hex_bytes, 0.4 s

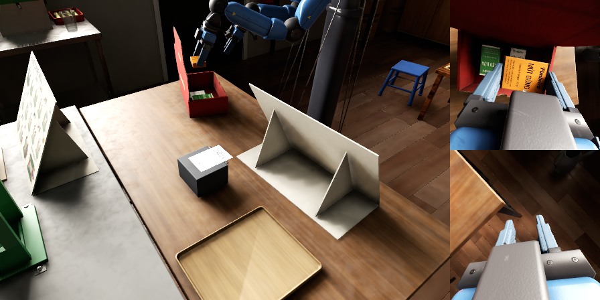R 11 586 1565, -53 85 -1, -1 0 100, 40. L -111 501 1231, -39 91 -10, -23 0 97, 78. Base. Camera 676, 0 63 78, 100 0 0

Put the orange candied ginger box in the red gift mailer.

7157FF9848008008009267478019AC800800800377800800800
